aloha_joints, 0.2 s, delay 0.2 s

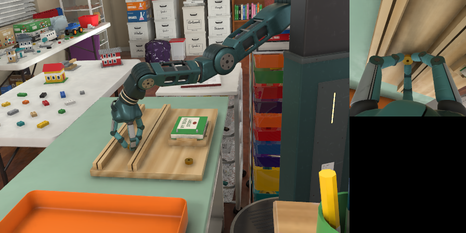R joints -103 58 39 -26 -65 -138, -18 623 803, 0 1 -100, -42 -91 -1, 20, tips 0 -18 151, 16 9 150, -16 9 151. Torso joints 555. Base. Camera -1093 686 1340, 90 -18 -39, -23 -97 -8
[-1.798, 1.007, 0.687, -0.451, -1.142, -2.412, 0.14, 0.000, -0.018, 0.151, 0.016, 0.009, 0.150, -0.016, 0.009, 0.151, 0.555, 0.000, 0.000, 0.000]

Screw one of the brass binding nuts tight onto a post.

[-1.797, 1.021, 0.785, -0.431, -1.244, -2.465, 0.04, 0.000, -0.014, 0.149, 0.009, 0.005, 0.147, -0.009, 0.006, 0.148, 0.555, 0.000, 0.000, 0.000]
